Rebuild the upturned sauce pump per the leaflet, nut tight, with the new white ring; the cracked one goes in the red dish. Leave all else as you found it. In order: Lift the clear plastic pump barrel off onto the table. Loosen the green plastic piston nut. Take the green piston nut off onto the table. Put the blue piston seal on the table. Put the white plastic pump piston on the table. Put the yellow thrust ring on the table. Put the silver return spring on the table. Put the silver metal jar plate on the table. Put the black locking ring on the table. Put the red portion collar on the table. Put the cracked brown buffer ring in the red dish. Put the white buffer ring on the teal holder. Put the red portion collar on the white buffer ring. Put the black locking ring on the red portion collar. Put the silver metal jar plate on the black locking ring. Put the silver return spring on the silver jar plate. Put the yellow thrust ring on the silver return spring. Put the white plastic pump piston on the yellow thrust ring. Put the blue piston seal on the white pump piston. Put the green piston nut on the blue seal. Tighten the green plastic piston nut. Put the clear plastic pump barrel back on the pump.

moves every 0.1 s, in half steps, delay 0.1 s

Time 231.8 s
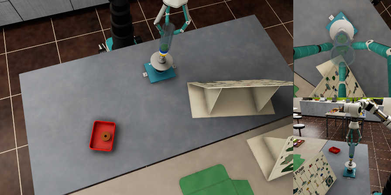C568 R525662386500600501580500560044t500472699i525515699m476514699e436588383

R501512504
R501512504
R501512504
R501510504
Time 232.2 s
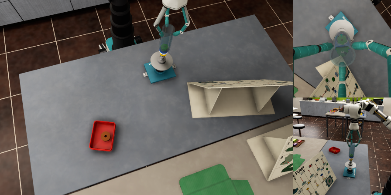C568 R525664386500600501580500560044t500472699i525515699m476514699e436589383

R500510502
R500508502
R500506502t500511498i482491495m517491495
hold
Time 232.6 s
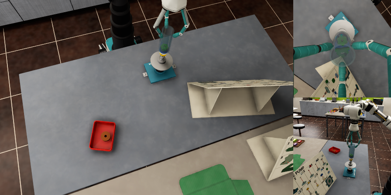C568 R525666386500600500580500560044t500472699i525515699m476514699e436590382

hold
hold
R503518504
R503540504
R501566504e504522487
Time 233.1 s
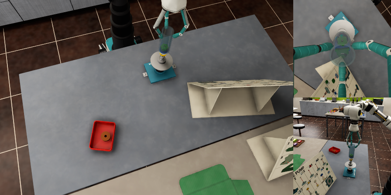C568 R525667386500600500580500560044t500472699i525515699m475514699e436590382

R501580504
R501576504
R501564504
R503538504
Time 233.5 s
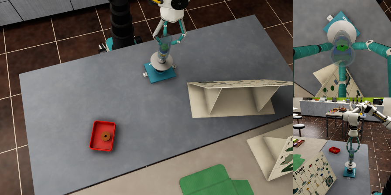C568 R525680386500600501580500560044t500472699i525515699m475514699e437594380

R501518504
hold
hold
hold
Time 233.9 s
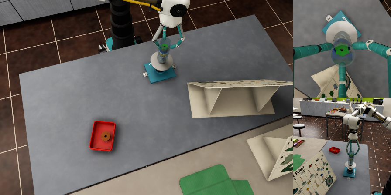C568 R525685386500600500580500560044t500472699i525515699m475514699e438597379

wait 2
R500498502
R500502502
R500508502
R500510502
R500510502
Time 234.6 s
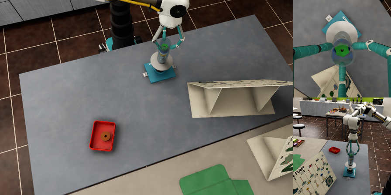C568 R525686386500600501580500560044t500472699i525515699m475514699e438597378

R500510502
R501510504
R501510504
R501510504
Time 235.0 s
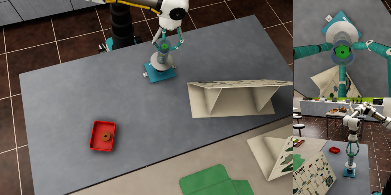C568 R525688386500600501580500560044t500472699i525515699m475514699e438598378

R503510504
R503508504
R501498504
R500498502
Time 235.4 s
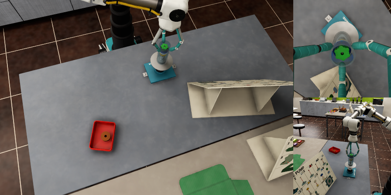C568 R525689386500600500580500560044t500472699i525515699m476514699e438599378

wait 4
Ri483491495m517492495
R502498502t500505499i492496498m508496498
Rt500499500i500500501m499500500
Ri501500500m499500500
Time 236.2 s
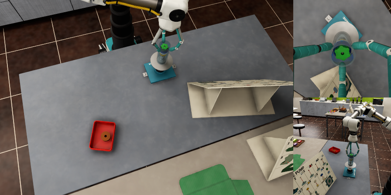C568 R525689386500600500580500560045t500471699i526515699m475515699e438599378

Rt500498500i501501500m499501500
Rt500498500i501501499m498501500
Rt500497500i502502500m497502500
Rt500491500i507504500m492504500
Rt500490500i508505500m491505500
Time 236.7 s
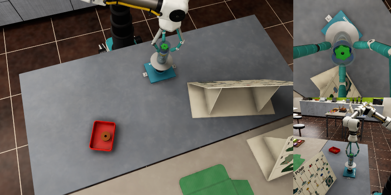C568 R525689386500600501580500560053t500467699i529517699m472517699e438599378

R501498504
hold
hold
hold
R501482504
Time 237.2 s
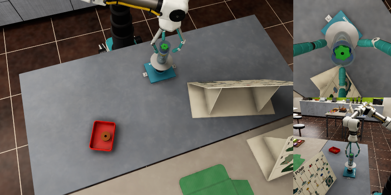C568 R525689386500600501580500560071t500458699i536521699m464521699e438599378

R501456504
R496426503
R490404500
R465408496
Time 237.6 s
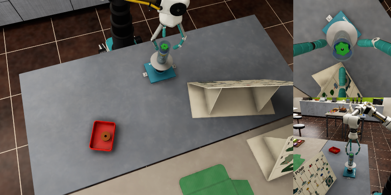C568 R525682386500600500580500560071t500458699i536521699m464521699e437596379

R431426490
R398452484
R376470479
R366480477
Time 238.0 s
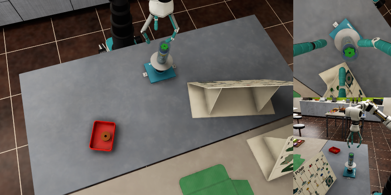C568 R513670384501600500580499560071t500458699i536521699m464521699e426592380

R364486477e364514514
R377488479
R398488485
R434492491
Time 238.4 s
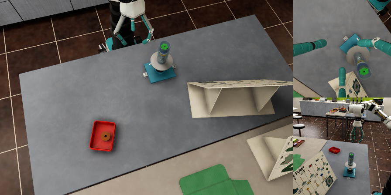C568 R490667379501600500580499560071t500458699i536521699m464521699e403594382

R467496498
hold
hold
hold
